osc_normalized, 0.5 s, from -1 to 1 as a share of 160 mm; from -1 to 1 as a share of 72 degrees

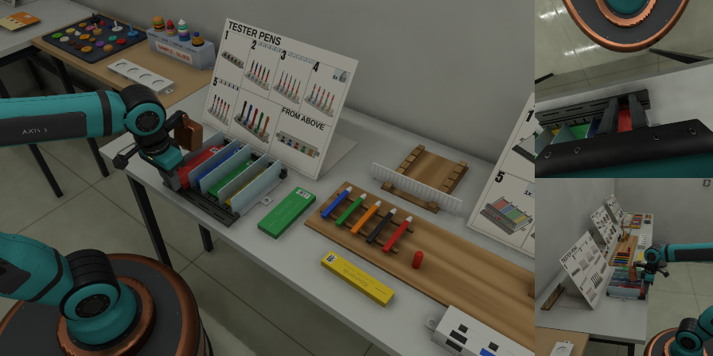R 336 -4 39, 10 3 -99, -29 96 0, 18. Base. Camera 155 -769 734, 37 63 -68, 84 -54 -5

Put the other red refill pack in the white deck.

[0.135, 0.038, 0.000, 0.000, 0.000, 0.000, 0.67, 0.000, 0.000, 0.000]
